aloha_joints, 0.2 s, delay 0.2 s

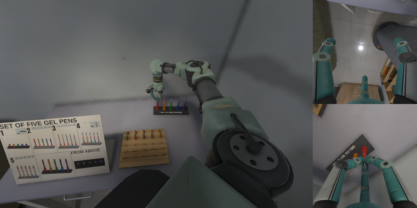R joints 85 54 -104 52 125 -88 49, 550 -535 113, 0 1 -100, 90 -43 0, 3, tips 0 -11 146, 8 4 146, -7 4 146. L joints 110 58 -82 126 -114 130 -66, 359 269 370, 0 1 -100, 0 -100 -1, 142, tips 0 82 147, 71 -41 147, -71 -41 147. Torso joints 377. Base. Head -45 42. Camera 84 -59 669, 52 -52 -67, -71 -71 0
[1.925, 1.019, -1.433, 2.200, -1.985, 2.277, -1.158, 1.00, 0.000, 0.082, 0.147, 0.071, -0.041, 0.147, -0.071, -0.041, 0.147, 1.482, 0.937, -1.809, 0.904, 2.181, -1.535, 0.848, 0.02, 0.000, -0.011, 0.146, 0.008, 0.004, 0.146, -0.007, 0.004, 0.146, 0.377, 0.000, 0.000, 0.000, -0.783, 0.734]

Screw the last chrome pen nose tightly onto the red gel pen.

[1.924, 1.018, -1.434, 2.200, -1.985, 2.276, -1.157, 1.00, 0.000, 0.082, 0.147, 0.071, -0.041, 0.147, -0.071, -0.041, 0.147, 1.532, 0.926, -1.934, 0.902, 2.241, -1.480, 1.713, 0.01, -0.001, 0.004, 0.139, -0.008, -0.005, 0.136, 0.008, -0.008, 0.135, 0.377, 0.000, 0.000, 0.000, -0.783, 0.734]
